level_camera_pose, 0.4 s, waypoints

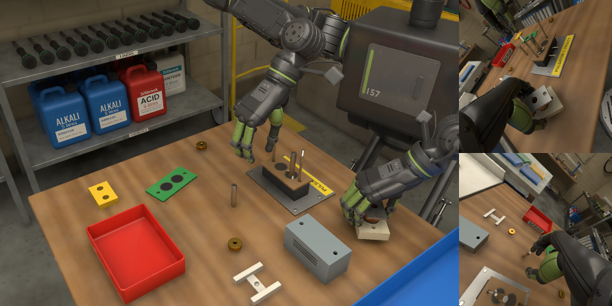R 58 483 659, 0 100 -2, -82 -1 -57, 35, tips 15 22 125, 24 72 126, 6 72 125, -10 41 66, -21 39 59. L 275 585 593, 1 100 0, 100 -1 -8, 50, tips 15 -13 124, 21 -78 126, 4 -79 125, -12 -79 121, -28 -74 109. Base. Camera 1416, 0 60 80, 100 0 0
R514621415500600498418499443035t500500500i500500500m500500500r500500500l500500500 L569646398501600500600499492050t500500500i500500500m500500500r500500500l500500500 B500500500

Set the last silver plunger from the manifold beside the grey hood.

R533622422501600499418500443035i501500499r500500501l500500499 L569646398500600500600500492036t501471494i499516497m500510498r500504500
